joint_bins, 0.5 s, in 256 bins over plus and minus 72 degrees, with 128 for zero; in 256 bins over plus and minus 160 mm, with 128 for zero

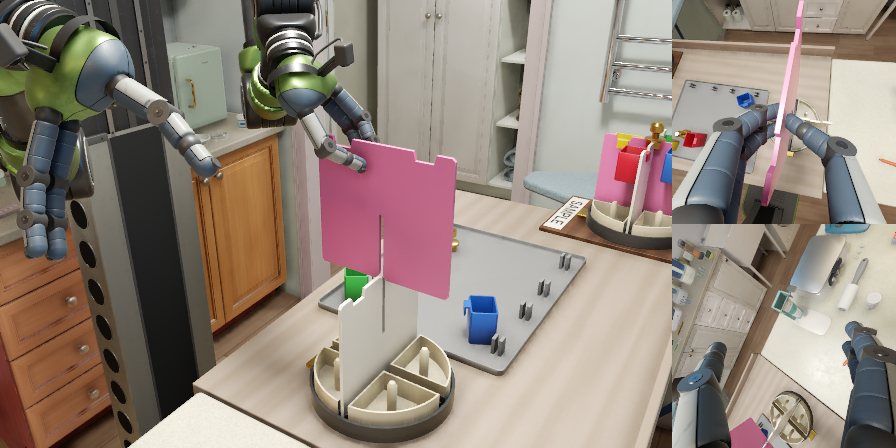R joints 30 18 120 43 -75 119, 631 -431 443, 65 -21 -73, -68 -59 -44, 126, tips 0 -75 146, 12 74 147, -12 74 147. L joints -38 20 112 1 -86 122, 575 -67 363, 58 23 -78, 18 -97 -15, 0, tips 0 8 144, 12 -8 146, -12 -8 147. Torso joints 826. Base. Camera 1049 -656 629, -60 68 -43, 76 65 -3

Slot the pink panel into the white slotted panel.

128 128 128 128 128 128 255 128 128 128 128 128 128 128 128 128 128 121 122 128 141 128 0 128 128 128 128 128 128 128 128 128 128 128 128 128
